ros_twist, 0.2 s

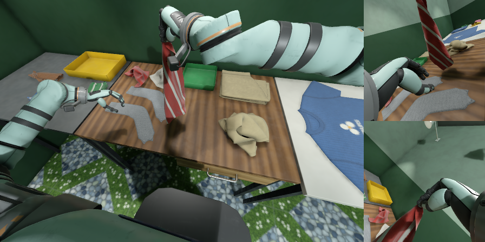R 499 173 1221, 47 54 -69, 46 52 72, 0, tips 10 34 104, 17 33 102, 2 41 106. L 419 385 962, 0 -50 -86, -80 52 -31, 22, tips 13 -22 104, 18 -57 105, 4 -57 105. Base. Head 14 49. Camera 121 19 1382, 56 16 -81, 25 -97 -3

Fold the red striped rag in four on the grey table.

right_twist: {linear: {x: 0.000, y: 0.002, z: 0.000}, angular: {x: 0.00, y: 0.00, z: 0.00}}
right_gripper: {position: 0.000}
right_thumb: {thumb_x: 0.000, thumb_y: 0.000, thumb_z: 0.000}
right_index: {index_x: 0.000, index_y: 0.000, index_z: 0.000}
right_middle: {middle_x: 0.000, middle_y: 0.000, middle_z: 0.000}
left_twist: {linear: {x: 0.000, y: 0.002, z: -0.001}, angular: {x: 0.00, y: 0.00, z: 0.00}}
left_gripper: {position: 0.022}
left_thumb: {thumb_x: 0.000, thumb_y: 0.000, thumb_z: 0.000}
left_index: {index_x: 0.000, index_y: 0.000, index_z: 0.000}
left_middle: {middle_x: 0.000, middle_y: 0.000, middle_z: 0.000}
cmd_vel: {linear: {x: -0.014, y: 0.249}, angular: {z: 0.00}}
head: {pan: 0.00, tilt: 0.00}
